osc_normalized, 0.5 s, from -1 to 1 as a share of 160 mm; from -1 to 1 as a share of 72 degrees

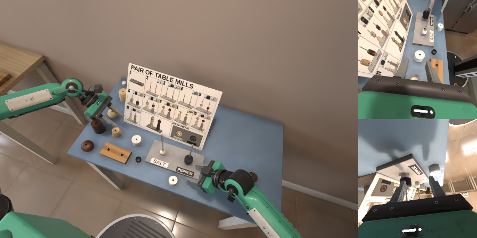R 477 -93 69, 6 70 -71, -100 9 1, 60. L 509 287 138, 8 -74 -67, -99 -11 0, 44. Base. Camera 242 -109 806, 50 21 -84, 45 -89 4

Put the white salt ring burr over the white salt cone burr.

[-0.249, 0.240, -0.005, -0.005, -0.001, -0.289, -0.08, 0.000, 0.000, 0.000, 0.000, 0.000, 0.000, 0.20, 0.000, 0.000, 0.000]
